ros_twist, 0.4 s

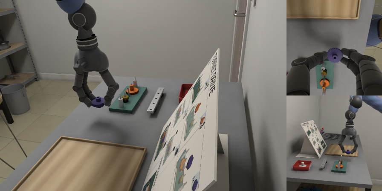R 644 -113 903, 0 0 -100, -93 37 0, 39, tips 0 -31 177, 15 30 178, -15 30 178. Base. Camera 795 -805 1282, -1 88 -48, 100 -4 -8

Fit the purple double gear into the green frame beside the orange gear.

twist: {linear: {x: 0.132, y: 0.178, z: 0.081}, angular: {x: 0.00, y: 0.00, z: 0.01}}
gripper: {position: 0.024}
thumb: {thumb_x: 0.000, thumb_y: 0.003, thumb_z: -0.001}
index: {index_x: 0.000, index_y: -0.003, index_z: 0.000}
middle: {middle_x: 0.000, middle_y: 0.000, middle_z: 0.000}
cmd_vel: {linear: {x: 0.000, y: 0.000}, angular: {z: 0.000}}
